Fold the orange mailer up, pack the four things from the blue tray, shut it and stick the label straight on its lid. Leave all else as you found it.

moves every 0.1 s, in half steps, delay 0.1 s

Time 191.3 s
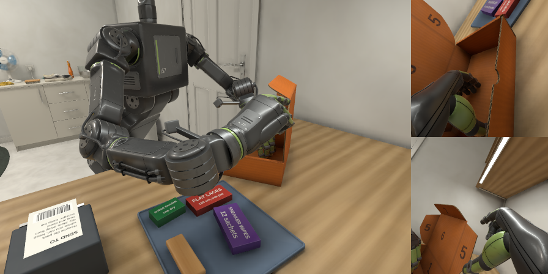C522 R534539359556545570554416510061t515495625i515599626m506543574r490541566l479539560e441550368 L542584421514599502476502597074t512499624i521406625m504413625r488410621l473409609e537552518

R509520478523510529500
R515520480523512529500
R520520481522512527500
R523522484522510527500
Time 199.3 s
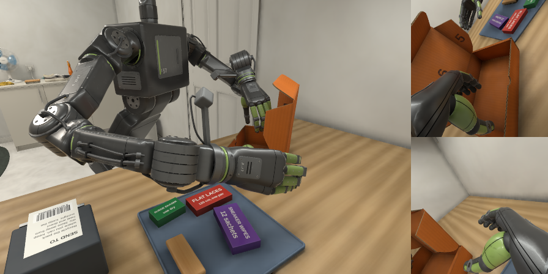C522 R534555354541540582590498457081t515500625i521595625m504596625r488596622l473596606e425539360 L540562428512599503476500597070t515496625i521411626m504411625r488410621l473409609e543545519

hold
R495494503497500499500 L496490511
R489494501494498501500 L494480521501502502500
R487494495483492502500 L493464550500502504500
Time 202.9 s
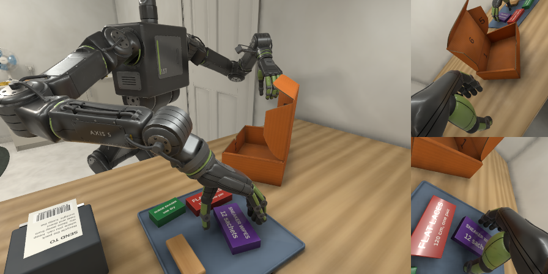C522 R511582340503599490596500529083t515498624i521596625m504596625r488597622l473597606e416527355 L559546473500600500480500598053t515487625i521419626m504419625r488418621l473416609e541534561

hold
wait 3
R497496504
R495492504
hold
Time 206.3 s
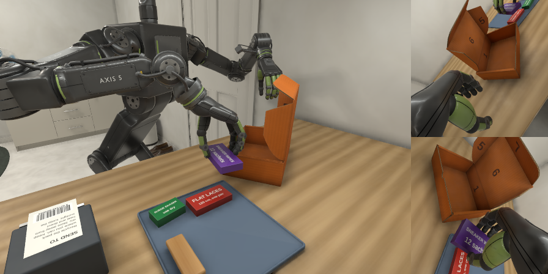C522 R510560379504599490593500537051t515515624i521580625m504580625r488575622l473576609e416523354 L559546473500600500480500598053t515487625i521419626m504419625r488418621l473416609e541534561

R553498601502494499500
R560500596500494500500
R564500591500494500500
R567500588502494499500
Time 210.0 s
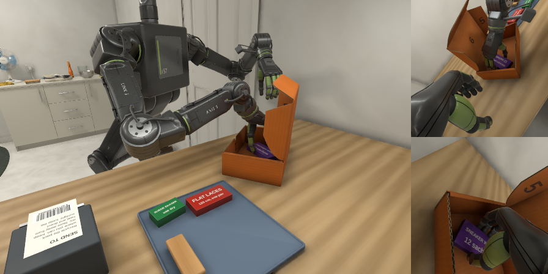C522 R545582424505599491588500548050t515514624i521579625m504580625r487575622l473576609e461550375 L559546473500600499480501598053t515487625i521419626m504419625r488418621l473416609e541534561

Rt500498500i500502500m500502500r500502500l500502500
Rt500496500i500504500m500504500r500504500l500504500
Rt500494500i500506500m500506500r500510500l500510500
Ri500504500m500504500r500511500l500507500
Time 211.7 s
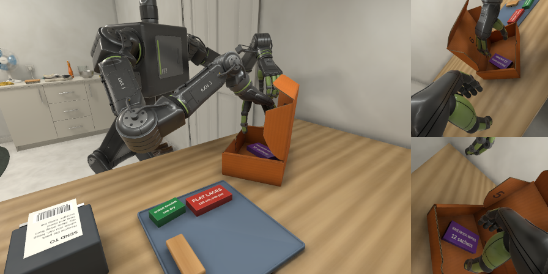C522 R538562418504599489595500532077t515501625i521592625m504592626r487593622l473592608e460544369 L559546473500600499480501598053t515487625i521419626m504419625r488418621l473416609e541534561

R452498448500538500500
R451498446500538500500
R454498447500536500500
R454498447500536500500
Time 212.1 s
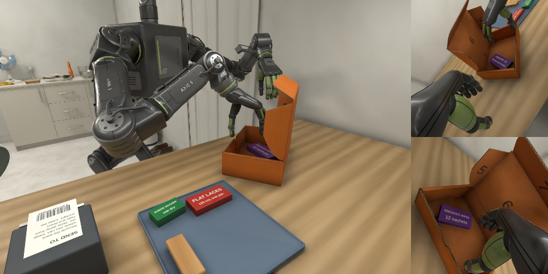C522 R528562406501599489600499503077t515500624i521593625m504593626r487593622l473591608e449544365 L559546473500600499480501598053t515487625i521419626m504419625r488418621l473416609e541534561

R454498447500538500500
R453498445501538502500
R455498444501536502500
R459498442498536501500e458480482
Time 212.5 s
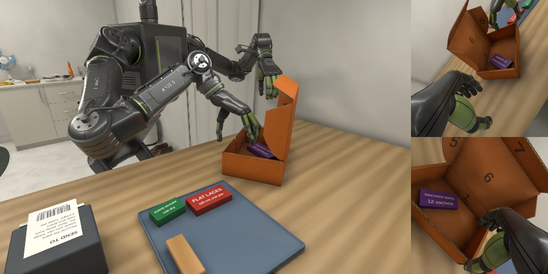C522 R518562394498599490597500475077t515500624i521593625m504593626r487593622l473591608e438542362 L559546473500600499480501598053t515487625i521419626m504419625r488418621l473416609e541534561

R462498440498536501500
R466498439500536500500
R469498440500538500500
R469498440500538500500
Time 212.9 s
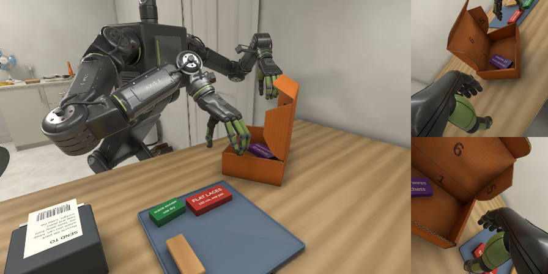C522 R510562381495599491586499449077t515500624i521593625m504593626r487593622l473591608e430538359 L559546473500600500480501598053t515487625i521419626m504419625r488418621l473416609e541534561

R471498441500536500500
R474498446500536500500
R475500448499532503500
R475500448499530503500
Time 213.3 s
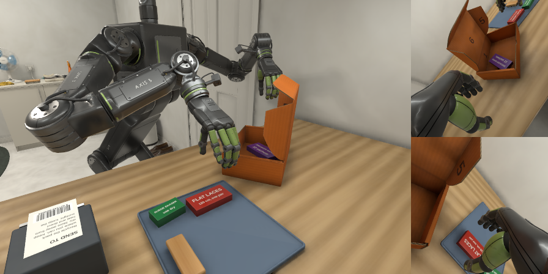C522 R505562368492599493569500427077t515500624i521593625m504593626r487593622l473591608e424536358 L559546473500600500480501598053t515487625i521419626m504419625r488418621l473416609e541534561

R473502449500528500500
R475506452500524500500
R483502470500514500500
hold
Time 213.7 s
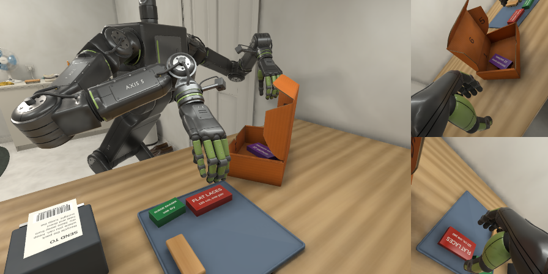C522 R500563358491599495555501417077t515500624i521593625m504593626r487593622l473591608e420533357 L559546473500600500480501598053t515487625i521419626m504419625r488418621l473416609e541534561

R501498502497502499500
hold
hold
hold
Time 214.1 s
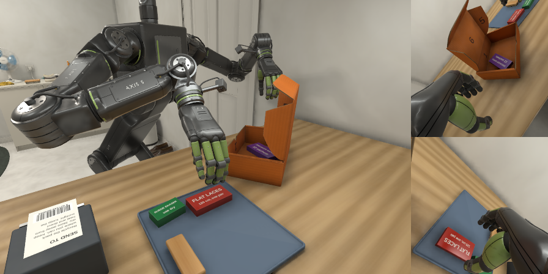C522 R500563358491599494555499416077t515500624i521593625m504593626r487593622l473591608e420534357 L559546473500600500480501598053t515487625i521419626m504419625r488418621l473416609e541534561

hold
hold
R497498504
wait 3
R503522505500498500500
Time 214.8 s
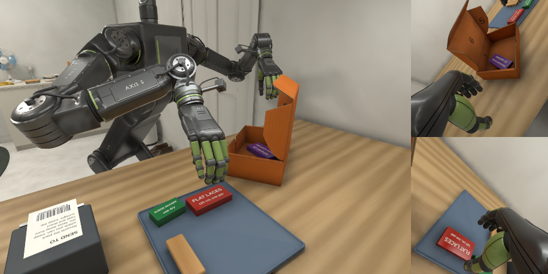C522 R500563359491599494555499416077t515500624i521593625m504593626r487593622l473591608e420534357 L559546473500600500480501598053t515487625i521419626m504419625r488418621l473416609e541534561

R505548511502496499500
R505560511e493514508
R503560507500498500500
R501554506
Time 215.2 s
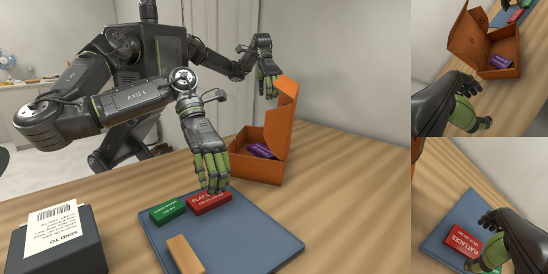C522 R501574360491599494556500417077t515500624i521593625m504593626r487593622l473591608e419537359 L559546473500600500480500598053t515487625i521419626m504419625r488418621l473416609e541534561

R500544504
R498524501
hold
hold
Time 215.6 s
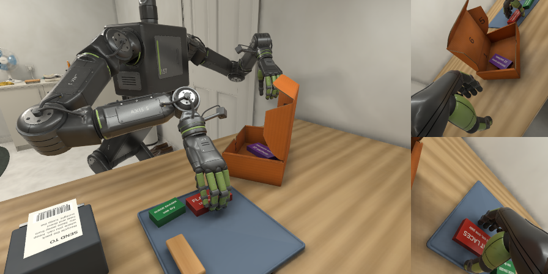C522 R501582361491599494557500418077t515500624i521593625m504593626r487593622l473591608e418539360 L559546473500600500480501598053t515487625i521419626m504419625r488418621l473416609e541534561

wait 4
R500496500
hold
hold
R499498503
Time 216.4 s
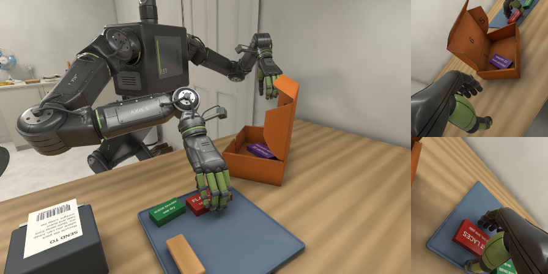C522 R501582360491599494557500418077t515500624i521593625m504593626r487593622l473591608e418539360 L559546473500600500480500598053t515487625i521419626m504419625r488418621l473416609e541534561

Rt500506500i500494500m500494500r500495500l500494501
Rt500512500i500488500m500488500r500489500l500488501
Ri500488500m500488500r500489500
Rt500511500i500488500m500488500r500489500
Rt500510500i500488500m500487500r500488500l499494499
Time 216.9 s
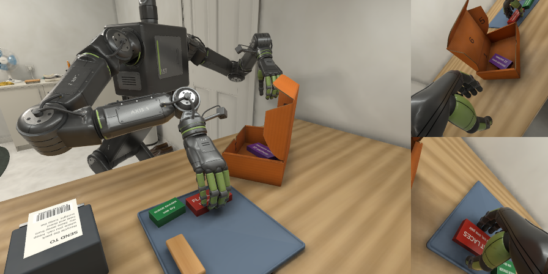C522 R502582360491599494557500418055t515511625i521581626m504581626r487583622l473579610e418539360 L559546473500600500480500598053t515487625i521419626m504419625r488418621l473416609e541534561

Rt500510500i500495500m500494500r500489500l499498500
Rt500499500i500499500m500500499l500495500
Rt500505499i500499499m500500499r500499499
Rt500509499i500496499m500498499r500498499
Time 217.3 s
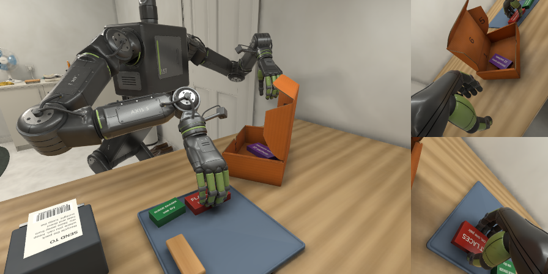C522 R502582360491599494557500418048t515513625i521576626m504576626r487573622l472575610e418539360 L559546473500600500480501598053t515487625i521419626m504419625r488418621l473416609e541534561

Rt500512498i500495499m500497499
Rr500499500
Rt500512498i500492499m501495499l500498500
hold
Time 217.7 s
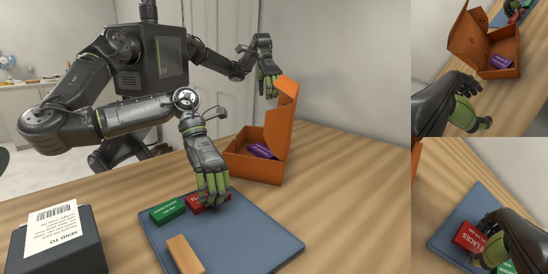C522 R502582360491599494557500418046t516515624i521576625m504576625r487573622l473573610e418539360 L559546473500600500480500598053t515487625i521419626m504419625r488418621l473416609e541534561

hold
R498472501m500495499
R499444503
R501426506500496500500
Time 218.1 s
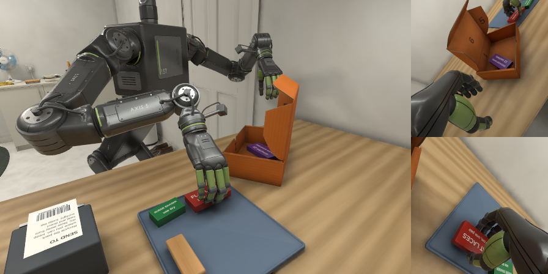C522 R502576361491599494557500418045t515515624i522575625m504575625r487572622l473571610e419538359 L559546473500600500480500598053t515487625i521419626m504419625r488418621l473416609e541534561

R502420513500490500500
R506432522500478500500
R511450532500468500500
R514470538500466500500
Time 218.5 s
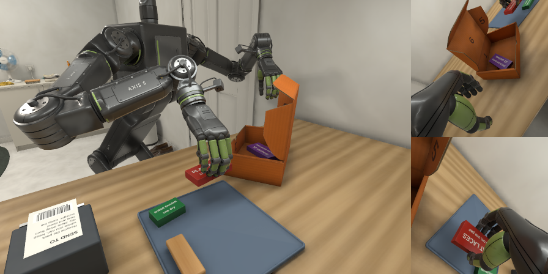C522 R503562365492599493569500427045t515515624i522575625m504575625r487572622l473571610e421534357 L559546473500600500480501598053t515487625i521419626m504419625r488418621l473416609e541534561

R517482539500468500500
R517490540500466500500
R515494540500464500500
R515494540500464500500
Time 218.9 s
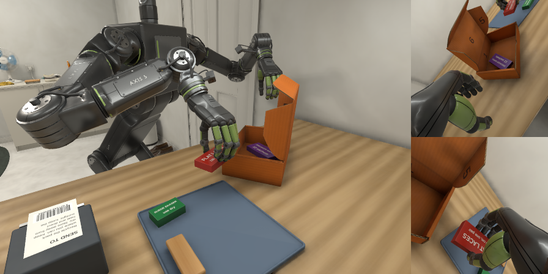C522 R507560373494599491585500448045t515515624i522575625m504575625r487572622l473571610e423534357 L559546473500600500480500598053t515487625i521419626m504419625r488418621l473416609e541534561

R517494540500464500500
R519496544500464500500
R520498546500464500500
R522500545502464499500
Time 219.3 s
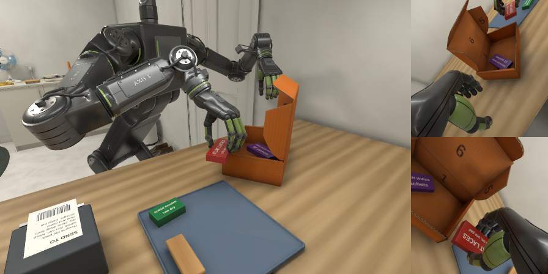C522 R511559383496599490596501473045t515515624i522575625m504575625r487572622l473571610e426535357 L559546473500600500480500598053t515487625i521419626m504419625r488418621l473416609e541534561

R523498542502464499500
R524498540500462500500
R527498538499464498500
R532500538499464498500
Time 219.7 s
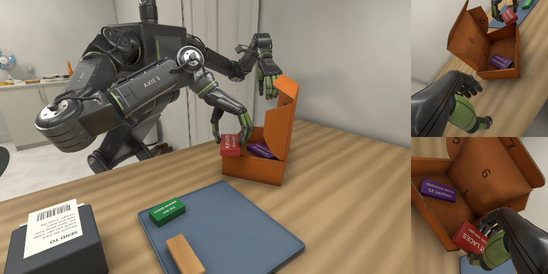C522 R517560391500599489600501501045t515515624i522575625m504575625r487572622l473571610e432537358 L559546473500600500480501598053t515487625i521419626m504419625r488418621l473416609e541534561

R535500536500464500500
R540500532500464500500
R540502527502464499500
R537506522502464499500
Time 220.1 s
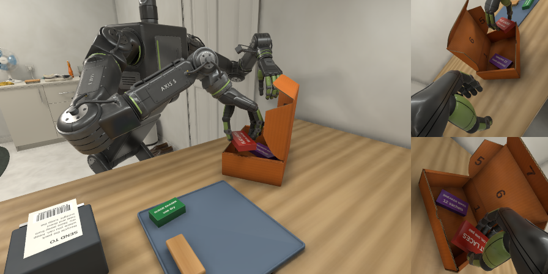C522 R526560398502599490596501529045t515515624i522575625m504575625r487572622l473571610e441539360 L559546473500600500480501598053t515487625i521419626m504419625r488418621l473416609e541534561

R534512519500464500500
R529526515499476498500
R525544510499488498500
R515560504500494500500
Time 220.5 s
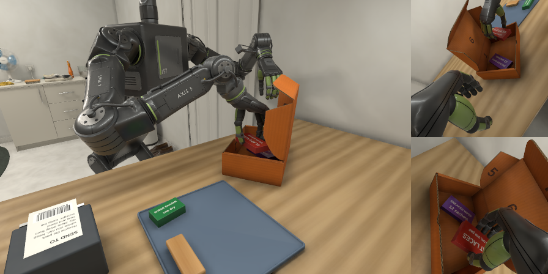C522 R533566402504599491588500547045t515515624i522575625m504575625r487572622l473571610e446541363 L559546473500600500480501598053t515487625i521419626m504419625r488418621l473416609e541534561

R508568498
R505562497
R504548498
R500526500
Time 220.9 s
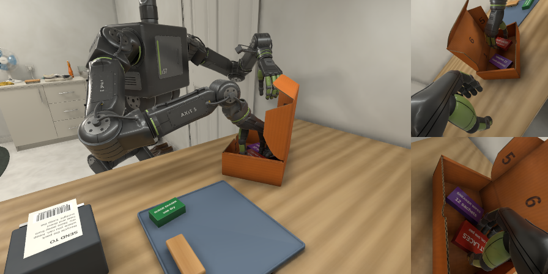C522 R535580401504600491588501548045t515515624i522575625m504575625r487572622l473571610e444546365 L559546473500600500480501598053t515487625i521419626m504419625r488418621l473416609e541534561

hold
hold
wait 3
R500504500
R500508500
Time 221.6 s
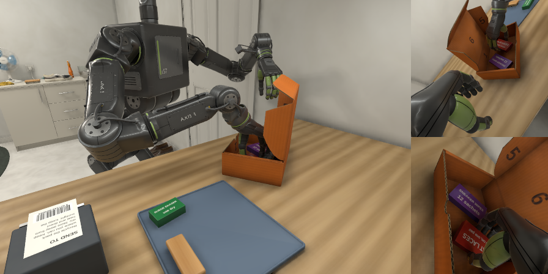C522 R535581401504600491588500548045t515515624i522575625m504575625r487572622l473571610e444547366 L559546473500600500480501598053t515487625i521419626m504419625r488418621l473416609e541534561

R498510501
R497508499
R498498501
hold
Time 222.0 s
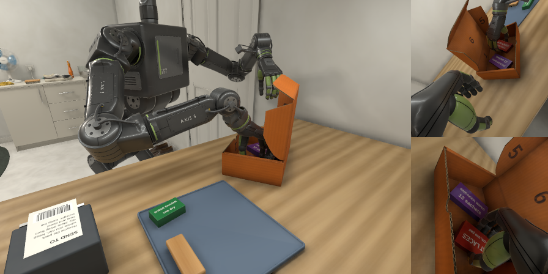C522 R535582401505599491588500548045t515515624i521575625m504575625r487572621l473571610e443547366 L559546473500600499480501598053t515487625i521419626m504419625r488418621l473416609e541534561

hold
R497498499
hold
hold
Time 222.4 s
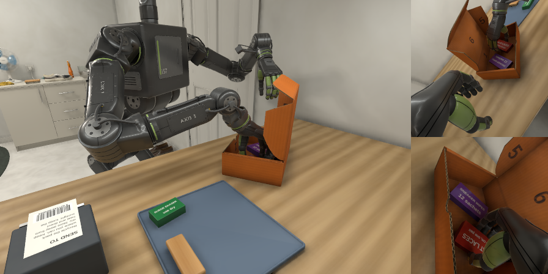C522 R535582401505600491588500548045t515515624i521575625m504575625r487572621l473571610e443547366 L559546473500600499480501598053t515487625i521419626m504419625r488418621l473416609e541534561

Rt500510499i499495499m500496499r501500500
Rt500504500i500498500m500499500
Rt500499500i500501500m500501500r500501500l500501500
Rt500497500i500503500m500503500r499503500l500503500
Rt500495500i500505500m500505500r499505500l500506500
Rt500495500i500507500m500507500r500511500l500511500
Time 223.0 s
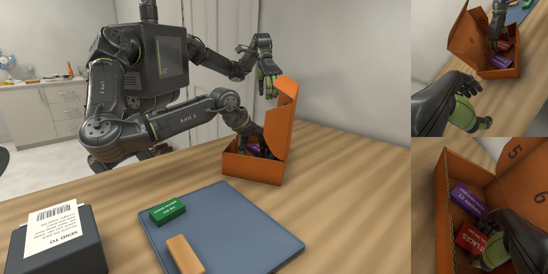C522 R535582401504600491588500548050t515512624i521577625m504577625r487574621l473573610e443547366 L559546473500600500480501598053t515487625i521419626m504419625r488418621l473416609e541534561

Rt500498500i500505500m500505500r500508500
Rt500501500l500507500
Rl500504500
hold
